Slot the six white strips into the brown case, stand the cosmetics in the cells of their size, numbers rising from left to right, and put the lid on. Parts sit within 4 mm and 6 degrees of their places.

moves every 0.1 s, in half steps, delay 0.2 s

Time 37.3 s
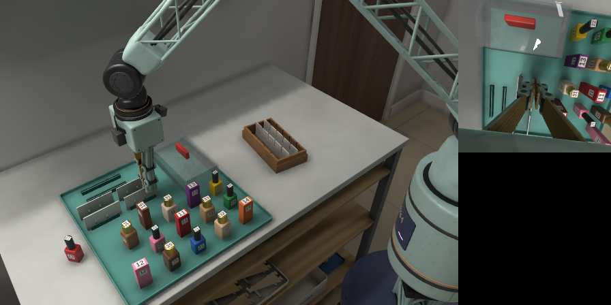C540 R441689448500600500561500421001e531529444

R525424508500478500500
R545410519500456500500
R565422528499440498500
R575450530499430496500
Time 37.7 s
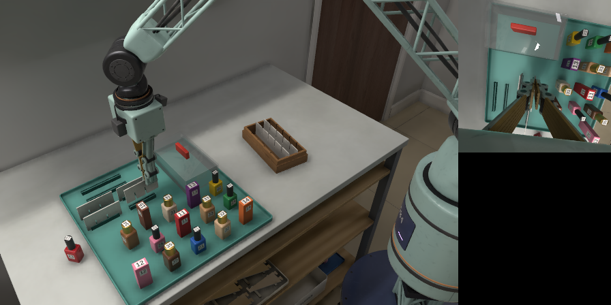C540 R442682448500600500564500423001e537523445

R579468533501426496500
R581476533501426496500
R581486533501426496500
R579492533501426496500
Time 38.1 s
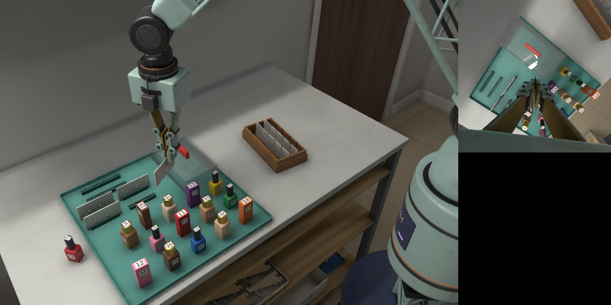C540 R458666455498600500595502468001e553510448

R579496531501428496500
R577498530503428497500
R577500532503428497500
R577500532503428497500
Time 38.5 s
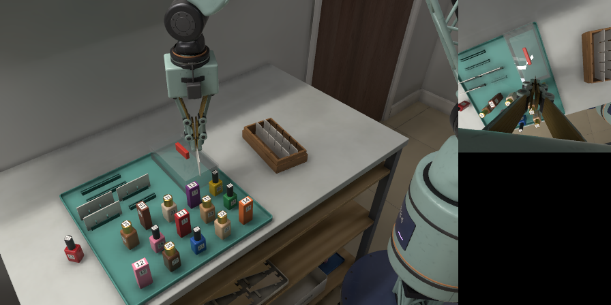C540 R476664462498600499597502524001e566502451

R577502532501430496500
R577500530501430496500
R577502532503428497500
R575504530503430497500
